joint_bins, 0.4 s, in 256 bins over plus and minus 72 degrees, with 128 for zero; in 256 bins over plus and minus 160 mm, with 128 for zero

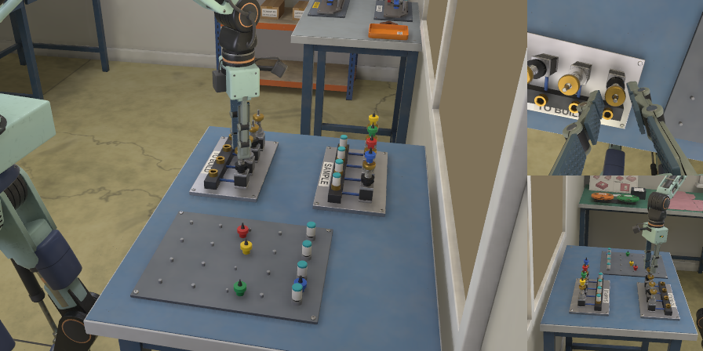R joints -2 45 42 97 -37 52 -157, 475 273 102, 0 1 -100, 58 -82 0, 35. Torso joints 397. Base. Camera 863 -750 673, -27 82 -51, 95 31 0

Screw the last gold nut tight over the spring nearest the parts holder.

128 128 128 128 128 128 128 35 128 128 128 128
